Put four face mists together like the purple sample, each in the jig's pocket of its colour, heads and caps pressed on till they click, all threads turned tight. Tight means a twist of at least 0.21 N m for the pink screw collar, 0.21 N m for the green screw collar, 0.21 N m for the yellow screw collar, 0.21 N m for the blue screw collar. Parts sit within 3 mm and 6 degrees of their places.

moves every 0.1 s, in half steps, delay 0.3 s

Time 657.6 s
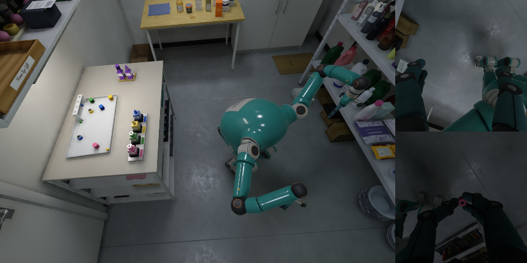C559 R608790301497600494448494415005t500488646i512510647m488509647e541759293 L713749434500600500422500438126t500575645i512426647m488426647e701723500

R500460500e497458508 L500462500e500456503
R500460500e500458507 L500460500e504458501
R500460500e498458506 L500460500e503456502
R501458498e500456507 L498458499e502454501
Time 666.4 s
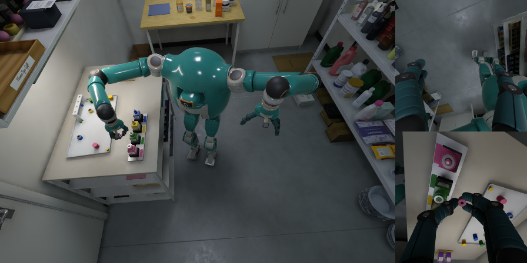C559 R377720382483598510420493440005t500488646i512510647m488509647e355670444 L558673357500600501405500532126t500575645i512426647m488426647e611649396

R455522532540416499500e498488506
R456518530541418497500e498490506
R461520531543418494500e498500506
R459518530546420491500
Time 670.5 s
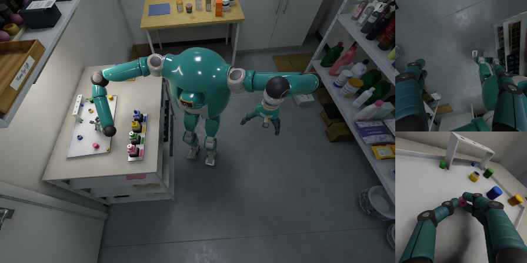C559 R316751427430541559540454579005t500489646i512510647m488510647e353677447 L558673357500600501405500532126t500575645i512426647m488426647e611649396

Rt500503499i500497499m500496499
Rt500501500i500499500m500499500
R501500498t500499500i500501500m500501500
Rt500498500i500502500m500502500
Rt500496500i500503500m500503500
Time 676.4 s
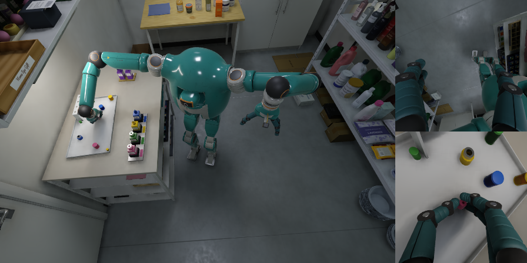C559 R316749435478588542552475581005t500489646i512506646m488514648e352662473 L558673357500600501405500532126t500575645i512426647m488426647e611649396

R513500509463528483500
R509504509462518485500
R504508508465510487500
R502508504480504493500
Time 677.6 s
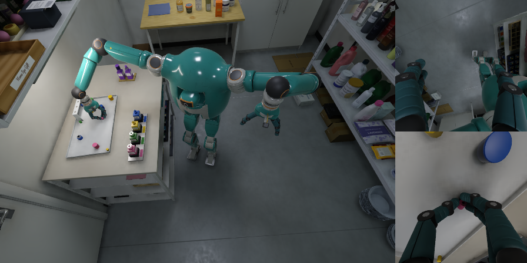C559 R320751437508600499572495569005t500489646i512506646m488514648e355656489 L558673357500600501405500532126t500575645i512426647m488426647e611649396

hold
R500504500
hold
R499506502
R500500500t500503499m500493497
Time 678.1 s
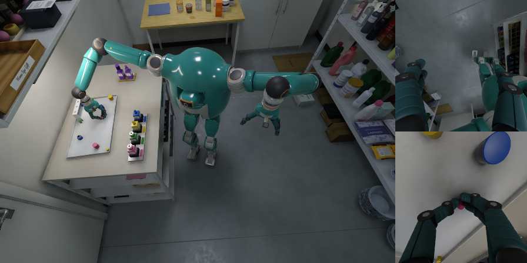C559 R320752438508600499572495569005t500489645i512506646m488514648e355656489 L558673357500600501405500532126t500575645i512426647m488426647e611649396

hold
hold
hold
hold
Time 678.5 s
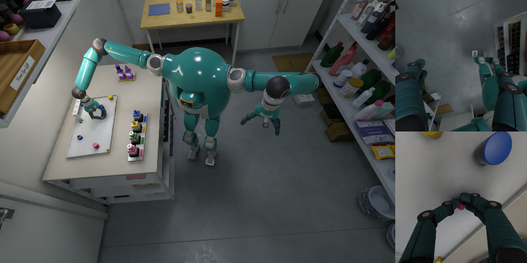C559 R320752438508600499572495569005t500489645i512506646m488514647e355656489 L558673357500600501405500532126t500575645i512426647m488426647e611649396

hold
Rt500502499m500497499
Rt500501500m500500501
Rt500499500i500502500m500502500
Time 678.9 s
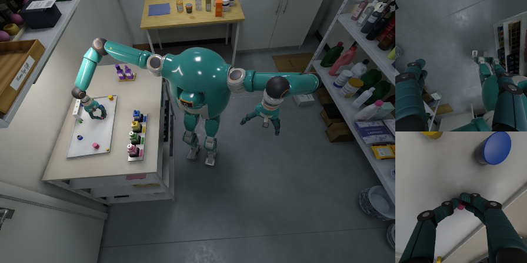C559 R320752438508600499572495569005t500488646i512506646m488514647e355656489 L558673357500600501405500532126t500575645i512426647m488426647e611649396

Rt500497500i500503500m500502500
Rt500495500i500505500m500503499
Rt500492500i500510501m500506500
Rt500492500i500510501m500504500
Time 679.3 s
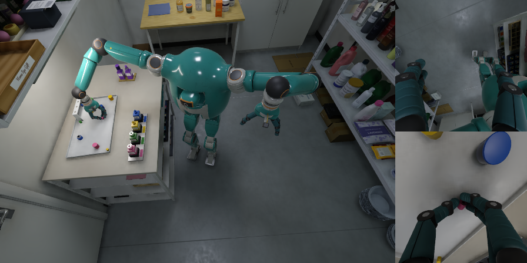C559 R320752438508600499572495569008t500487646i512507645m488516647e355656489 L558673357500600501405500532126t500575645i512426647m488426647e611649396

Rt500493500m500501500
Rt500495500
Ri500502500
Rm500499499
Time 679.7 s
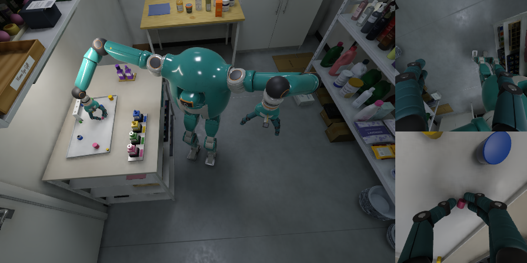C559 R320752438508600499572495569021t500480645i512516646m488521647e355656489 L558673357500600501405500532126t500575645i512426647m488426647e611649396

Rt500499500
Rt500501500
hold
Rt500502500
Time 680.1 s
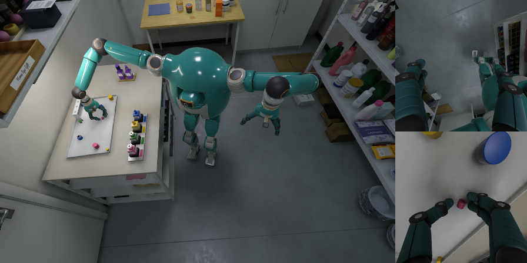C559 R320752438508600499572495569025t500477645i512519646m488519647e355656489 L558673357500600501405500532126t500575645i512426647m488426647e611649396

R501500498
Rt500502500
R501492498504500501500t500501500
R500480497510500503500t500503499i500497499m500497499
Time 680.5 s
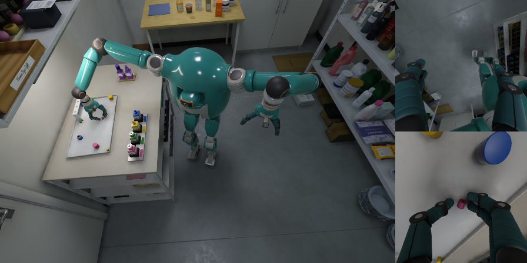C559 R320752438508600499572495569024t500479645i512519646m488519646e355656489 L558673357500600501405500532126t500575645i512426647m488426647e611649396

R502478494521498508500t500502500i500498500m500498500
R505490493540498513500t500502500m500499500
R504498491552498517500t500502500i500498500m500499500
R503502490557496521500t500501500i500499500
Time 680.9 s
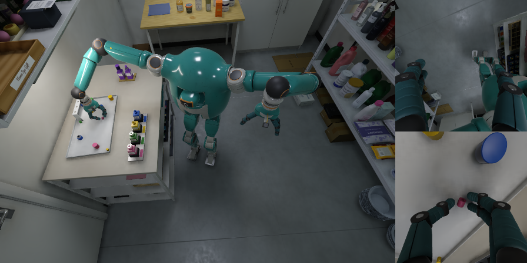C559 R320749437506600505572492569020t500481645i512518646m488518646e355656487 L558673357500600501405500532126t500575645i512426647m488426647e611649396

R503500490557496521500t500502499i500498499m500498499
R504502491557496521500t500501500i500499500m500499500
R506502492557498521500t500499501i500501501m500500501
R506504492557498521500
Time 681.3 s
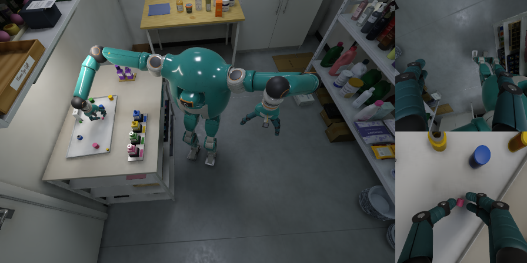C559 R321748436490588546573475563017t500483645i512516646m488517646e351664471 L558673357500600501405500532126t500575645i512426647m488426647e611649396

R503504492553496518500e513546406
R502504494547496516500e517542417
R502500497534498514500
hold
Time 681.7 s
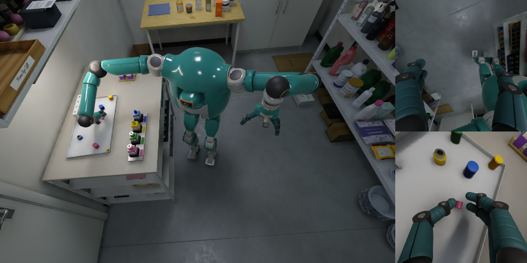C559 R321748435479564574576463553018t500482646i512517647m488517647e352674451 L558673357500600501405500532126t500575645i512426647m488426647e611649396

R499502502504500501500
hold
hold
hold
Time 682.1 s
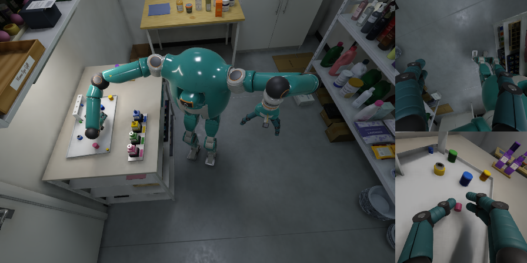C559 R321747435474546585579459546018t500482646i512517647m488517647e355678443 L558673357500600501405500532126t500575645i512426647m488426647e611649396

R500506500
R500514500498502499500
R498518499
R498514499
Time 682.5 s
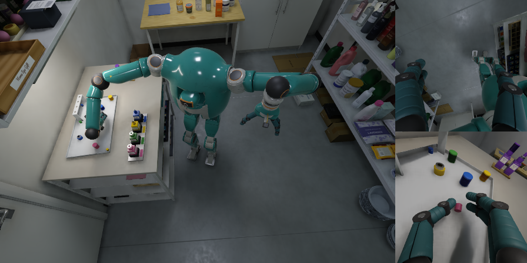C559 R321748435474545585579459546018t500482646i512517647m488517647e355679443 L558673357500600501405500532126t500575645i512426647m488426647e611649396

R500508500
hold
hold
Rt500505500i500494500m500495500
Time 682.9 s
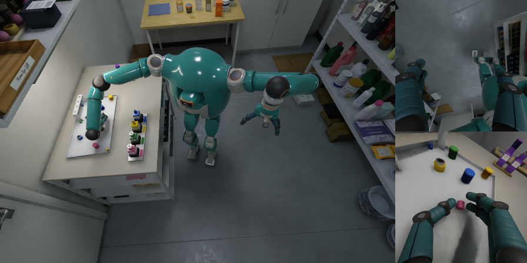C559 R321751435475546585579459545018t500482646i512517647m488517647e355681442 L558673357500600501405500532126t500575645i512426647m488426647e611649396

hold
Rt500505500i500494500m500494500
Rt500505500i500494500m500494500
Rt500500499i500494500m500499500
Rt500500499i500494499m500500499
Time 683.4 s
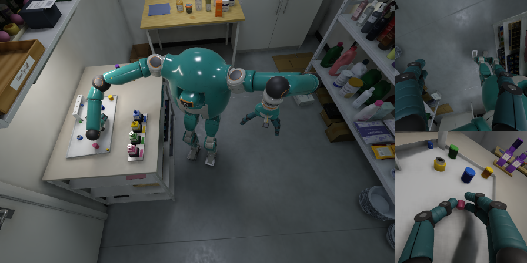C559 R321751435475546585579459545010t500486646i512512647m488513647e355681442 L558673357500600501405500532126t500575645i512426647m488426647e611649396

Rt500505498i500498498m500495497
Rm500494498
hold
hold
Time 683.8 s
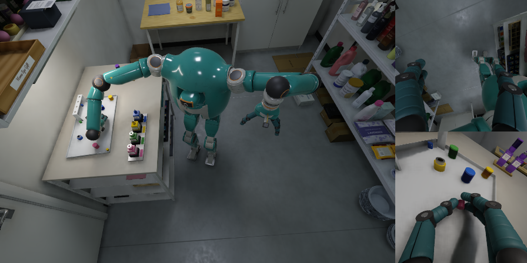C559 R321751435475546585579459545007t500486645i512506647m488513647e355681442 L558673357500600501405500532126t500575645i512426647m488426647e611649396

Rm500494498
R500502500
hold
R500502500
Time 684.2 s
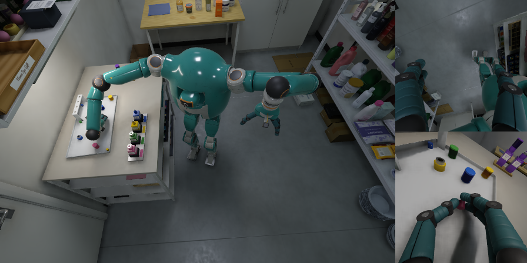C559 R321751435475546585579459545005t500488645i512506645m488513647e355681442 L558673357500600501405500532126t500575645i512426647m488426647e611649396

R500504500
hold
hold
hold
R500494500487506498500
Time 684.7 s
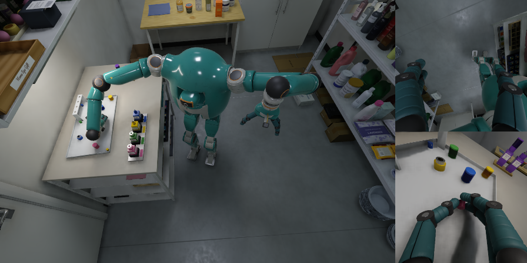C559 R321751435475546585579459545005t500488645i512506645m488513647e355681442 L558673357500600501405500532126t500575645i512426647m488426647e611649396

R499486502472512495500
R497486505463514491500e486452554
R497488508456516489500
R498492506455518490500
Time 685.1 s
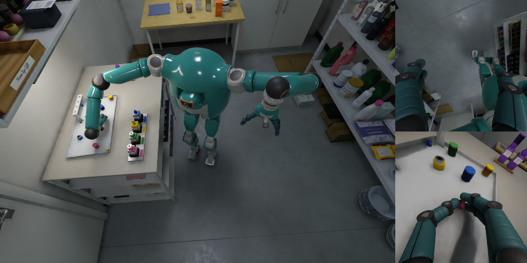C559 R321750435479554581580462546005t500488645i512506645m488513647e354678446 L558673357500600501405500532126t500575645i512426647m488426647e611649396

R498498506454518492500
R498498506453518494500
R497496508453518496500
R499498509455518498500
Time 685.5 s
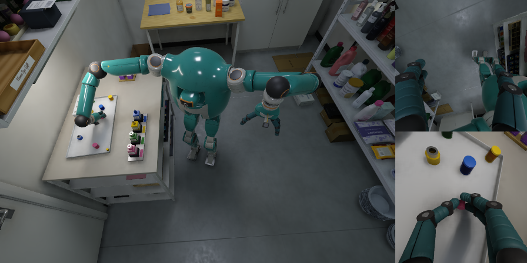C559 R321749436493579561584471547005t500488645i512506645m488513647e351669461 L558673357500600501405500532126t500575645i512426647m488426647e611649396

R500500507454518499500
R500500507454516499500
R500500507453514501500
R500502507457510502500
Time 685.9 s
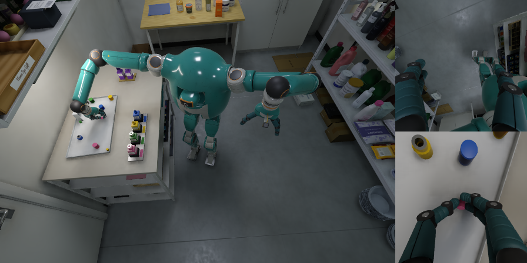C559 R321749437501595530589486543005t500488645i512506645m488513647e352661478 L558673357500600501405500532126t500575645i512426647m488426647e611649396

R500506507463506503500
R499508504477502501500
R499506502
R500506500
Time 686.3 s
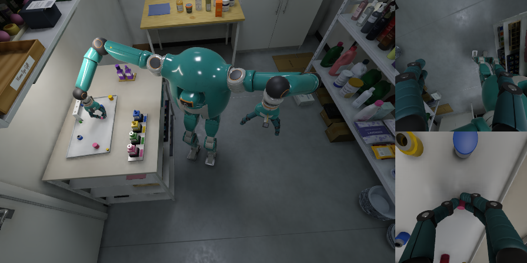C559 R321750437501600499592500538005t500488645i512506645m488513647e356654491 L558673357500600501405500532126t500575645i512426647m488426647e611649396

R500506503
R499504504
R499502504
hold
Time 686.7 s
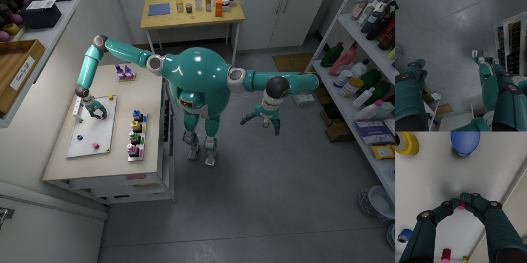C559 R321751438501600495592501538005t500488645i512506645m488513647e357654492 L558673357500600501405500532126t500575645i512426647m488426647e611649396

hold
hold
Rt500501500m500496499
Rt500501500m500499500
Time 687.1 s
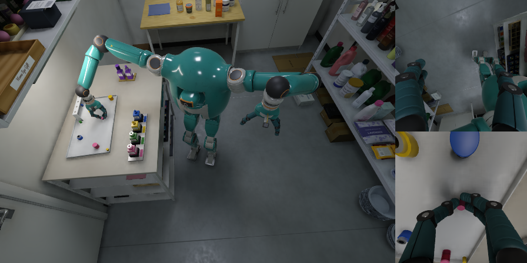C559 R321752438501600495592501538005t500488645i512506645m488513647e357654492 L558673357500600501405500532126t500575645i512426647m488426647e611649396

Rt500499500i500502500m500502500
Rt500497500i500503500m500503500
Rt500496499i500505500m500504499
Rt500493500i500509501m500506500
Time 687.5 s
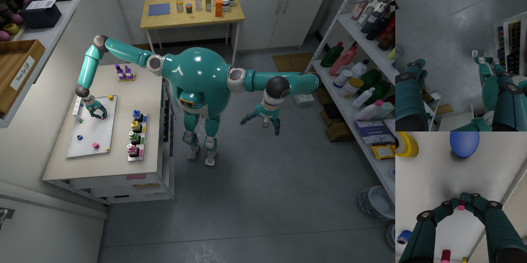C559 R321752438501600495592501538007t500487646i512507645m488515648e357654492 L558673357500600501405500532126t500575645i512426647m488426647e611649396

Rt500495500i500509501m500504500
Ri500507501m500502500
Rm500500499
hold
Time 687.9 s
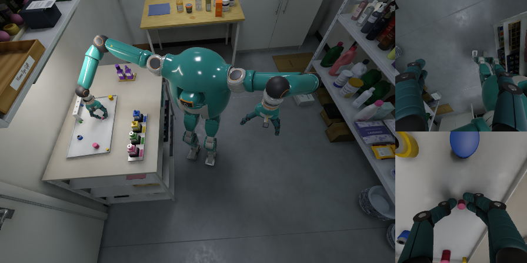C559 R321752438501600495592501538020t500481646i512516646m488520647e357654492 L558673357500600501405500532126t500575645i512426647m488426647e611649396

Ri500501500
hold
Ri500501500
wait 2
R500498497503500500500t500502500i500499500m500499500
R500498493507500497500t500504498i500497499m500497499
R501500488509500494500t500501500i500499500m500499500
R500502490509500494500t500503499i500498499m500498499
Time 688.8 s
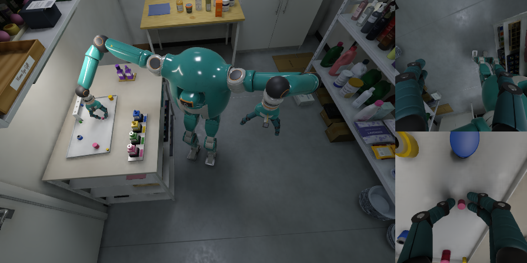C559 R321752438501600496592500538022t500480646i512519646m488519646e357654492 L558673357500600501405500532126t500575645i512426647m488426647e611649396

R499500494t500500501i500500501m500500501
Rt500502500i500498500m500498500
R500500500
Rt500498500i500500501m500499500
